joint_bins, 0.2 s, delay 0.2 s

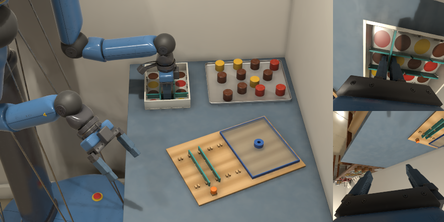R joints 5 -27 145 -12 -69 14, 404 -290 225, 72 -26 -64, 35 94 0, 94. L joints 5 -6 107 0 -100 9, 394 245 25, 0 0 -100, -25 97 0, 14. Torso joints 728. Base. Camera 798 -1248 1358, -20 71 -68, 97 23 -4

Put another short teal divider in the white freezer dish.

128 128 128 128 128 128 255 121 133 140 128 111 126 38 128 128 128 128
